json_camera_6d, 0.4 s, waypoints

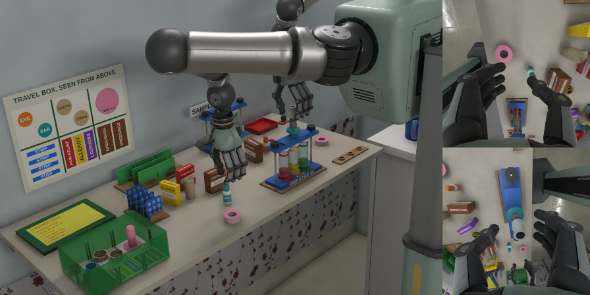R 215 -112 1685, 14 93 33, 65 16 -74, 62, tips 0 -40 145, 23 39 147, 0 39 147, -23 39 146. L 16 73 1555, 7 90 42, -60 -30 74, 39, tips 0 28 145, 23 -27 146, 0 -28 146, -23 -27 147. Base. Camera 1759, -6 -90 -42
{"right": {"position": [0.215, -0.112, 1.685], "rotation": [0.748, -0.317, 0.582, 0.648, 0.164, -0.744], "gripper": 0.062, "thumb": [0.000, -0.040, 0.145], "index": [0.023, 0.039, 0.147], "middle": [0.000, 0.039, 0.147], "ring": [-0.023, 0.039, 0.146]}, "left": {"position": [0.016, 0.073, 1.555], "rotation": [-0.798, 0.305, -0.519, -0.598, -0.303, 0.742], "gripper": 0.039, "thumb": [0.000, 0.028, 0.145], "index": [0.023, -0.027, 0.146], "middle": [0.000, -0.028, 0.146], "ring": [-0.023, -0.027, 0.147]}, "base": [0.000, 0.000, 0.000]}

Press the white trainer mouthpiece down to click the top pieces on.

{"right": {"position": [0.218, -0.090, 1.692], "rotation": [0.748, -0.322, 0.581, 0.659, 0.255, -0.707], "gripper": 0.062, "thumb": [0.000, -0.041, 0.145], "index": [0.023, 0.039, 0.146], "middle": [0.000, 0.040, 0.147], "ring": [-0.023, 0.039, 0.147]}, "left": {"position": [0.016, 0.073, 1.555], "rotation": [-0.798, 0.305, -0.519, -0.598, -0.304, 0.742], "gripper": 0.038, "thumb": [0.000, 0.029, 0.145], "index": [0.023, -0.027, 0.147], "middle": [0.000, -0.028, 0.146], "ring": [-0.023, -0.027, 0.147]}, "base": [0.000, 0.000, 0.000]}
